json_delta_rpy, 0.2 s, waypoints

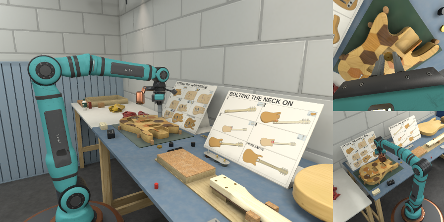R 547 -70 111, 0 -1 -100, -69 -73 0, 24. Camera -194 -1032 405, 62 76 -22, 77 -63 0

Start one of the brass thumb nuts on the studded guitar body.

{"arm": {"position": {"x": 14.4, "y": 71.8, "z": 3.4}, "rotation": {"roll": 0.5, "pitch": -0.1, "yaw": 13.0}, "grip": 0.00}}
